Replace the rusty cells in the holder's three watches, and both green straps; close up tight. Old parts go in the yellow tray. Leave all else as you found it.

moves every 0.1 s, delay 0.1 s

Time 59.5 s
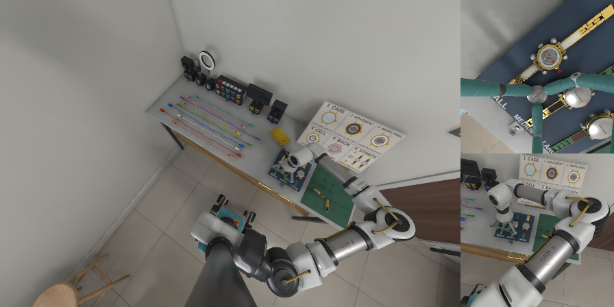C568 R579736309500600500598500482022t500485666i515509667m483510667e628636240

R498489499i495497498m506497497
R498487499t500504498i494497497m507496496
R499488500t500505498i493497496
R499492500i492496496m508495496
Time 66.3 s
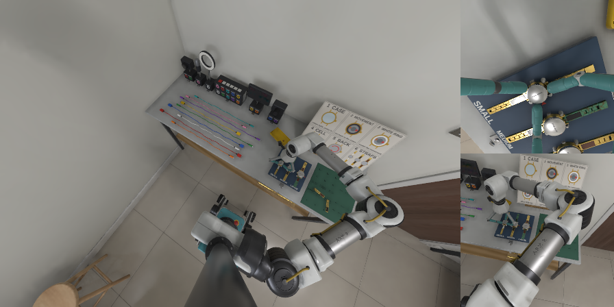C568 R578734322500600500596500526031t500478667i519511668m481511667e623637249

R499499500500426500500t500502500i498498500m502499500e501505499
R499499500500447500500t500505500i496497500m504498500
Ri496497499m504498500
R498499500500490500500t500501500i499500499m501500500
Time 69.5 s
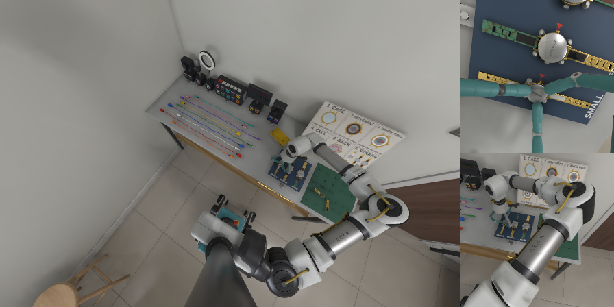C568 R578734322500600500415500447022t500484666i515509667m485509667e622630250

R499499500500577500500e497492502
R499499500500564500500t500501500i497499499m502498499
R499499500500541500500t500500501i499500500m500499500
Rt500499500i501500500m499500500
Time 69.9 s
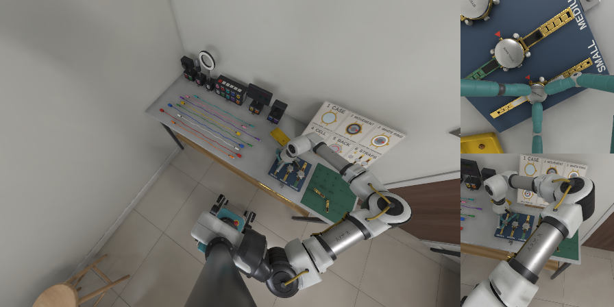C568 R578733322500600500402500521022t500484666i516509667m485509667e620627251

Rt500498500i502501500m498501500
Rt500497500i502502500m497502500
Rt500497500i502502500
R499499499
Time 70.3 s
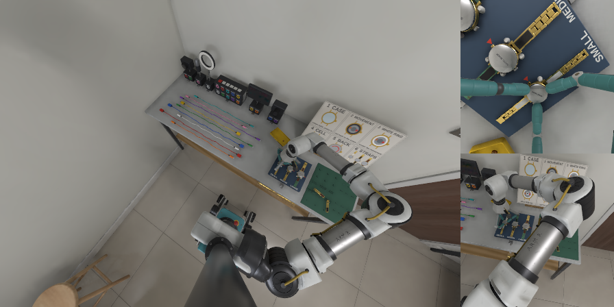C568 R578734322500600500403500524029t500480666i518511667m482511667e620627251

Rt500499500i501500500
R499499499500487500500t500499501
R499499500500463500500t500498501
R499499500500441500500
R499499500500428500500e503511499
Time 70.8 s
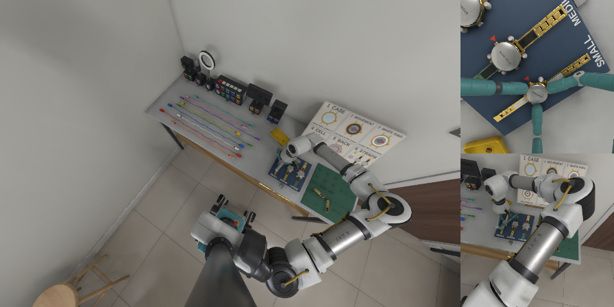C568 R578734322500600500400500491030t500478667i519510667m481511667e621629250

R499499499500424500500
R498499499500423499500
R498499499500423499500t500500501e503508498
R498499500500423499500
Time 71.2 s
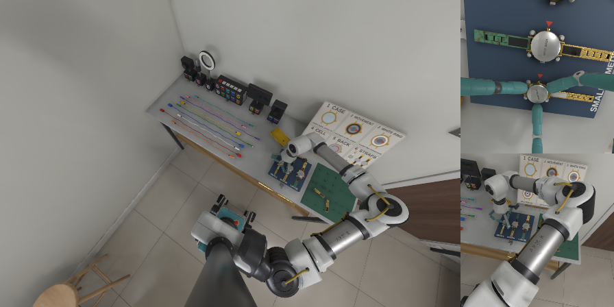C568 R578734322500600500443500418030t500478667i519510667m481511667e622632250

R499498500500423500500
R499499500500423500500e502508499
R499499499500423500500
R499499499500423500500
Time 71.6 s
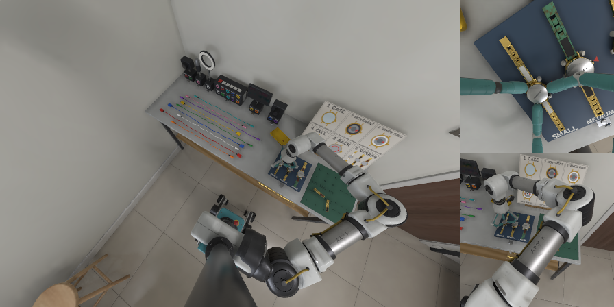C568 R578734322500600500528500404030t500478668i519510667m481511667e622634250

R498499499500423500500
R499499500500423500500e502506498
R499499500501423500500
R499498500501423500500
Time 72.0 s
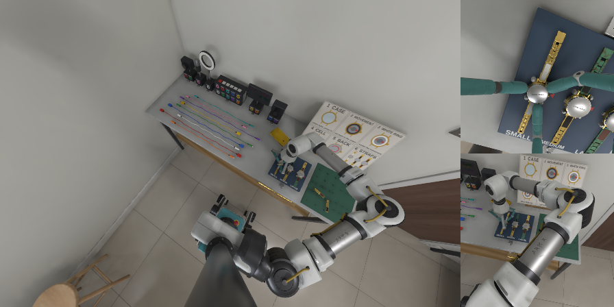C568 R578734322500600500592500461030t500478668i519510667m481511667e623636249

R499499499500423500500
R499499499500423499500e502505498
R499499500500423499500
R498498500500423500500
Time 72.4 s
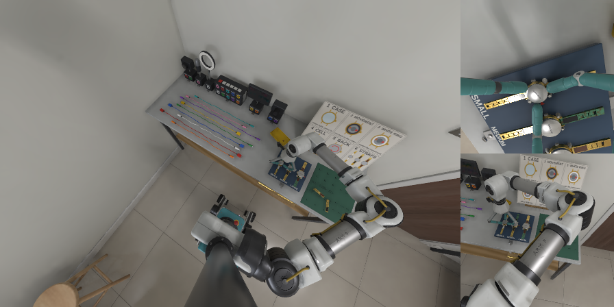C568 R579734322500600500593500537030t500478668i519510667m481511667e624638249

R498498500500436500500t500505500i496498500m504498500
R499499500500459500500
Rt500505500i496498500m504497500
Rt500503498i497498498m503498498
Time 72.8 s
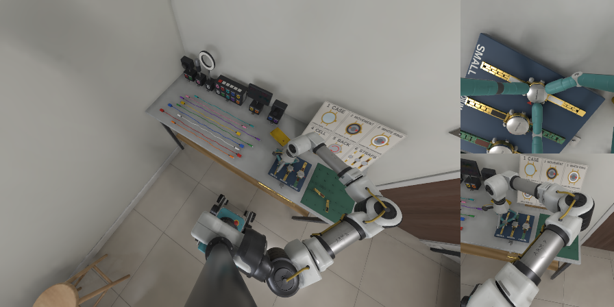C568 R578734322500600500550500587024t500482668i516509668m484509668e624639249

Rt500503497i496497497m504498497
Rt500505497i494496497m506497497
Rt500504499
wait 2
Rt500504498
R499500499500504500500e499498501
R499500499500522500500
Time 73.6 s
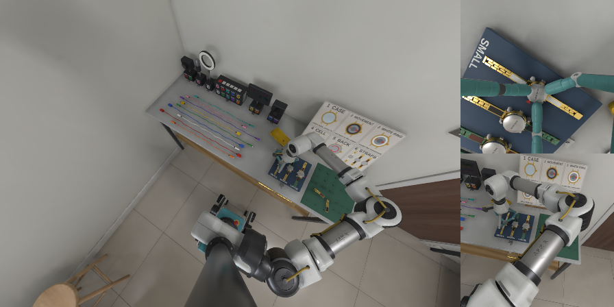C568 R579734322500600500549500587022t500484666i516509667m485509667e624639249

R499500499500544500500
R498500499500560500500
R498500500500567500500e499497501
R498500500500569500500
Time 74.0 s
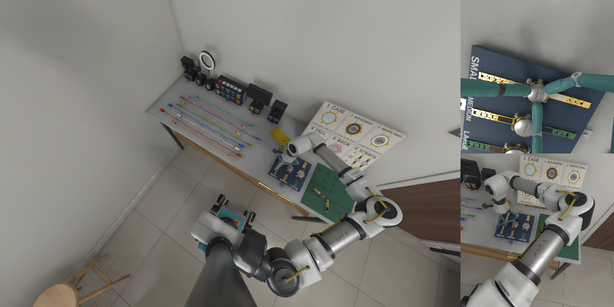C568 R579734322499600500588501547022t500484666i516509667m485509667e624638249

R499500500500570500500
R499500500500570500500
R499500500500571500500e499496501
R498500500500570500500
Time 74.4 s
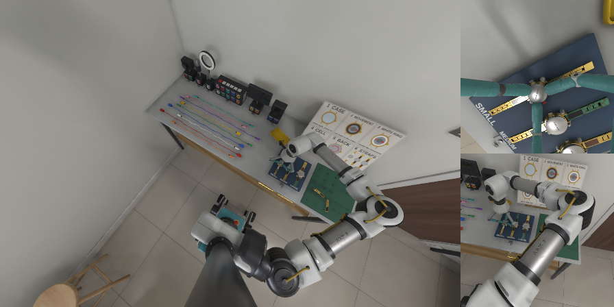C568 R579734323499600500595501469022t500484666i516509667m485509667e623637249

R499500500500570500500
R499500500500570500500e499494500
R499500500500571500500
R499501500500573500500
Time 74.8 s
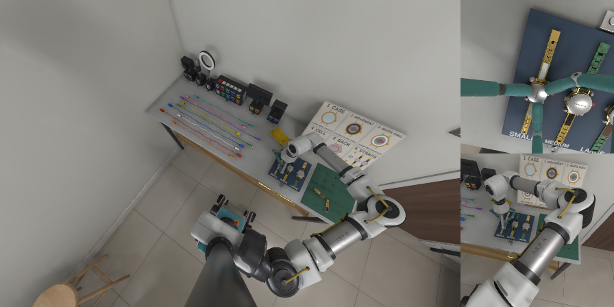C568 R578734322500600500553501415022t500484666i516509667m485509667e623634250

R499503500500575500500
R499503500500576500500e498495502
R499503500499577500500
R499503500499577500500t500503499i494497498
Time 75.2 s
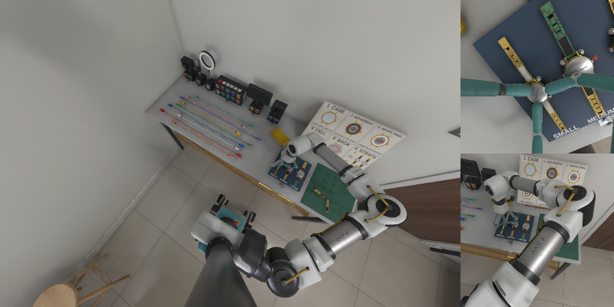C568 R579734323500600501471501404022t500484666i516509667m485509667e622632250

R499503500500576500500
R499503500500571500500e499495500
R499503499500564500500i493497498m504496498
R499503499500551500500i492498498
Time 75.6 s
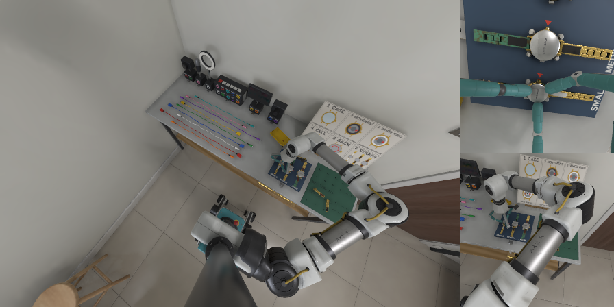C568 R579734323500600500409500458022t500484666i517508667m486510667e621630251

R499503499500539500500
R499503499500524500500i491500498
R499503499i490501497m504493498
Rt500504499i488502496m504492497
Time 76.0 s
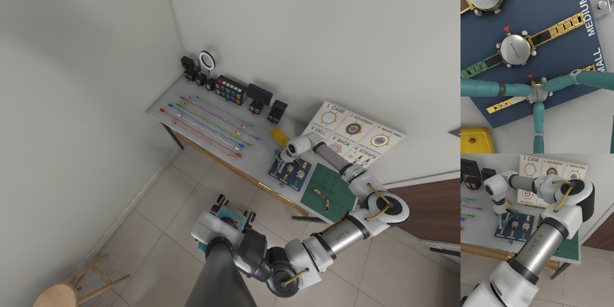C568 R579734323500600500400500499022t500485665i518506667m486511667e621629251

Rt500505499i487502496m505491497
Ri486502496
Rt500506498i485502495m506490496
R499502499500497500500t500503499i493500498m503495498
R499501499500491500500t500499500i500499500m501500500
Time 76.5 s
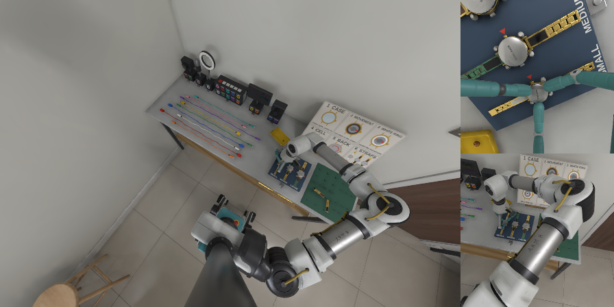C568 R579734323500600500400500500022t500485666i518506667m486511667e621629251

R499500499500488500500i501500500m499501500
R499499499t500498500i502501500
R499498499t500497500i503501500m498502500
Rt500496500i503502500m497502500
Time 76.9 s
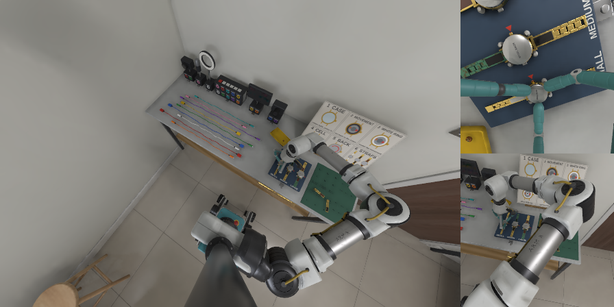C568 R578734322500600500401500489027t500482665i520507667m484512667e621629250

Rt500496500
Rt500497501i500503500m497500500
Rt500497502i499503501m498499501
hold
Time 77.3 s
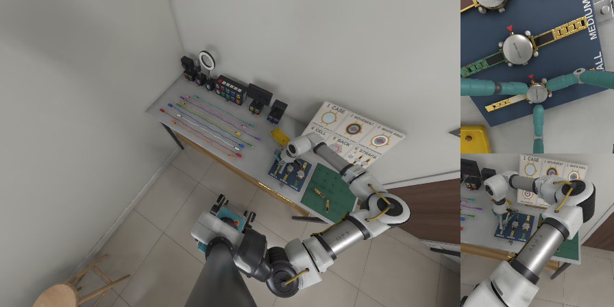C568 R579734322500600500401500489032t500478666i521510667m481512667e621629250

R499498500t500496501i502503500m497501501
R501493498500503500500m497501500
R505488496500507500500t500497500i502502500
R513487490500511500500
R522489485500513500500e510495477
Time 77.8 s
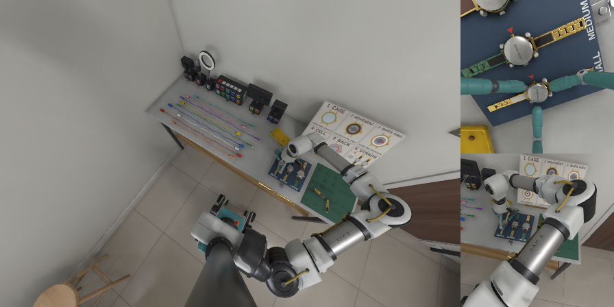C568 R580732321500600501400500494039t500474667i523513668m478513667e622628248

R528494481499514500500e512497473
R529499480500514500500
R523504484500513500500
R516508489500511500500
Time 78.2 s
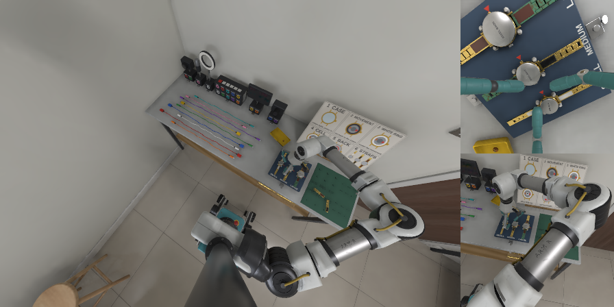C568 R589730315500600500400500510040t500473667i523513668m477513667e626627239

R507508494500508500500
R502508498
R500506499
hold
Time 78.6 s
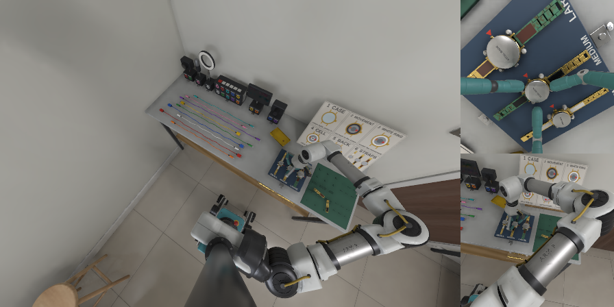C568 R592733313500600501402499518040t500473667i523513668m477513667e626628237

hold
R498500500
Rt500505500i495498500m504498500
hold
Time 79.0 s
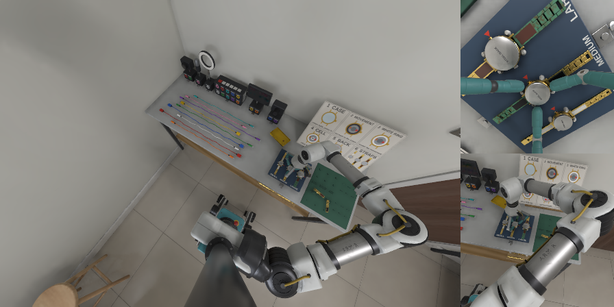C568 R592734313500600500402500519035t500476667i520512668m479512667e626628237

Rt500505500i495498500m504498500
Rt500500501i499500500m500499500
Rt500503498i495497497m504497498
hold
Rt500505498m505498498
Rt500503499i495497498
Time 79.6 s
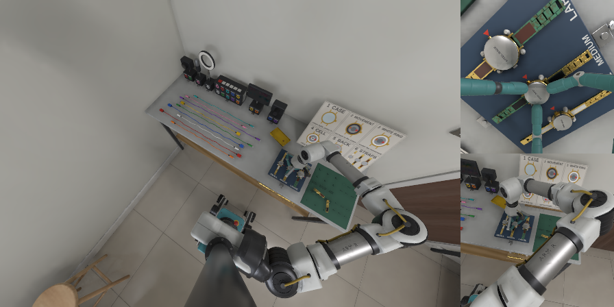C568 R592733313500600500402500519028t500481666i518510667m482510667e627628238

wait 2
R499501499500492500500
R499502499500482500500
R499503499500467500500
R499503500499453500500t500502500i495495498m506498498e501507501
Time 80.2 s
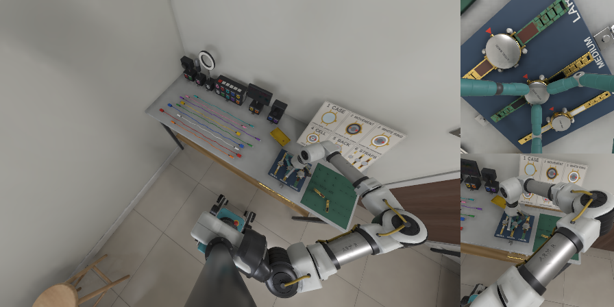C568 R592734314500600501400500507028t500481665i517512667m481509667e627629238

R500502500499441500500t500503499i495493497m508499497
R500502500500434500500t500504499i494492497m509499497
R500501500500429500500i493492496m509498497e503506496
R500499499500425500500t500505498i491492495
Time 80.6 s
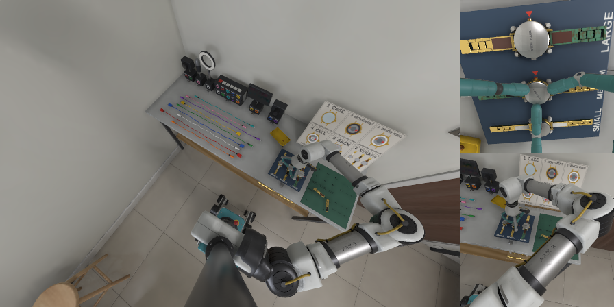C568 R592734314500600500417500445027t500481665i518511667m482510666e628632238

R500499499500423499500t500506498i490492495m509496496
R500499499500422499500
R500499499500422500500t500507497i488491494m511496495e502508498
R500499500500423500500
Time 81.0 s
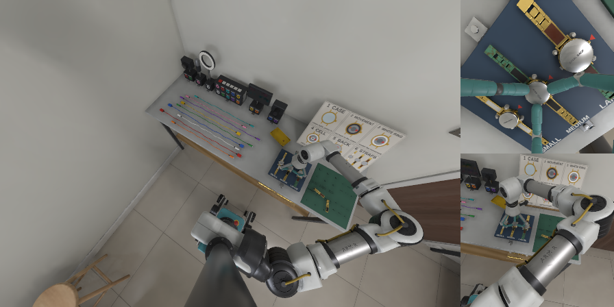C568 R592734314500600500500500400027t500481665i518511667m482509666e628633237

R500499500500423500500t500508496i487490492m512495494
R500499500500423500500t500509496i486489492m513495494e502505497
R499499500500422500500t500510495i486489491m514494493
R499499500500422500500
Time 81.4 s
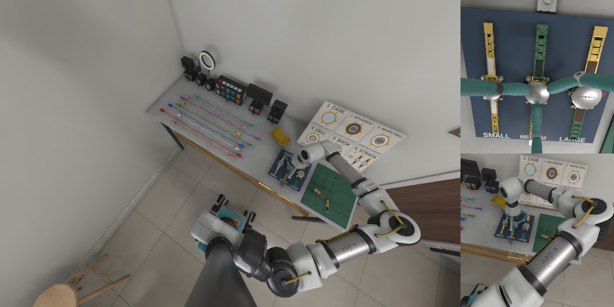C568 R592734314500600500570500429027t500481665i518511667m482509667e629635237

R499499500500422500500t500511494i484488490m515494492e502505497
R499499500500423500500t500512494m516493492
R499499500500423500500i483487489m517493491
R499499500500423500500t500513493i482487488e501506499
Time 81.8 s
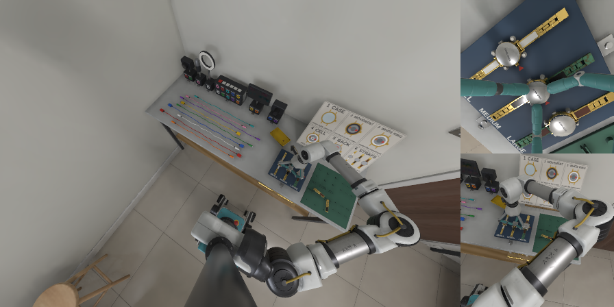C568 R592734314500600500598500521027t500481665i518511667m483510666e629637236

R499499500500423500500i481486488m518492490
R498499500500427499500t500510495i485489491m514494493
R498499500500447499500t500503498i495496497m505498498
Rt500499500i500500501m500500501
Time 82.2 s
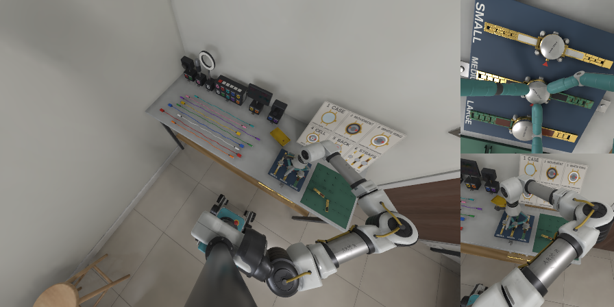C568 R592734314500600500557500582027t500481665i518511667m483510666e629638236

Rt500498500i501501500m499501500
Rt500498500i502501500m498502500
Rt500497500i503502500m498502500
R499500500500500500500i502501500m498501500
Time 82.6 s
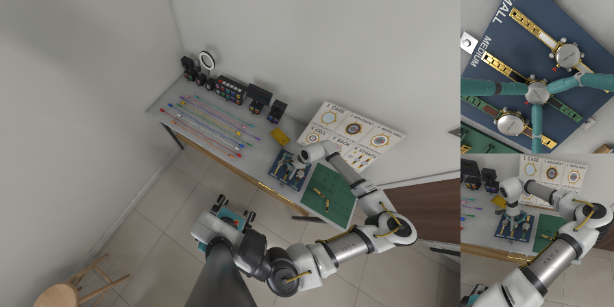C568 R592734314500600500543500590032t500479665i520512667m481511667e629638236

Rt500498501m498501500
R499499500500504500500t500498502
R499499499500525500500m499501501e500497499
R499498499500548500500t500499501
